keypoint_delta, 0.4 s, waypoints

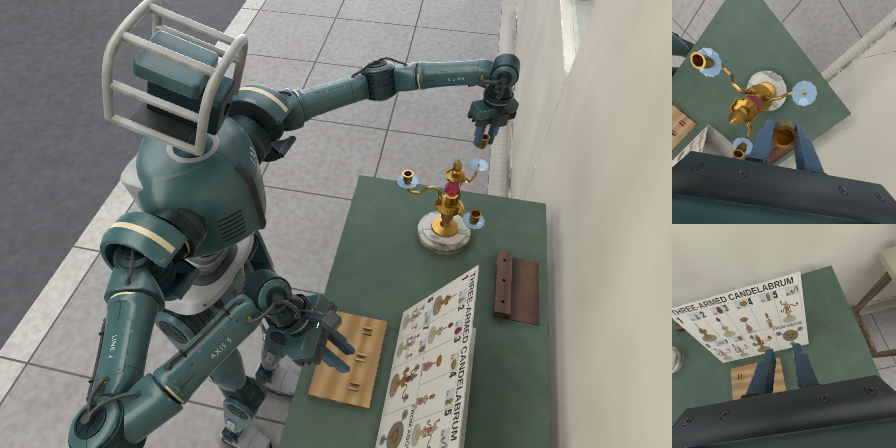R 1 880 446, 58 80 -14, -26 2 -96, 25. L 370 929 1085, -5 100 0, 93 5 36, 27. Base. Camera 1254, -1 76 65, 100 2 0

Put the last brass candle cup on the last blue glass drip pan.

R500500500 L503571508486499506517500486 B500500500
